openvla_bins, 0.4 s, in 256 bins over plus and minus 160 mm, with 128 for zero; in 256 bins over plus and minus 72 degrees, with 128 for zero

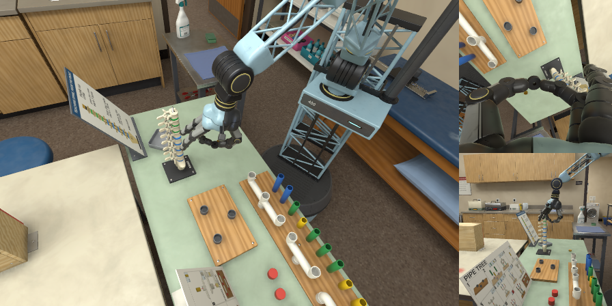R -52 -29 788, -21 61 76, -98 -16 -15, 19, tips 0 -25 158, 30 100 174, 0 17 161, -30 110 169. Base. Camera 934, 8 -62 -78

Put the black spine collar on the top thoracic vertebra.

79 67 89 128 125 125 7 128 128 128 128 128 128 128 128 128 128 128 128 128 128 128
